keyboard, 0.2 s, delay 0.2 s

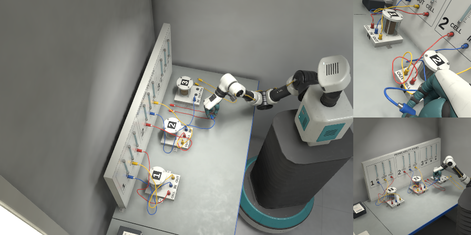R 175 1590 1007, 8 97 -24, -94 0 -33, 1, tips 16 36 124, 16 59 126, 7 45 63, -10 43 56, -22 42 51. Base. Camera 1762, -1 85 53, 100 1 0

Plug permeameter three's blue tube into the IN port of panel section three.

> d12 f28 w8 i3 q12 j3 x1
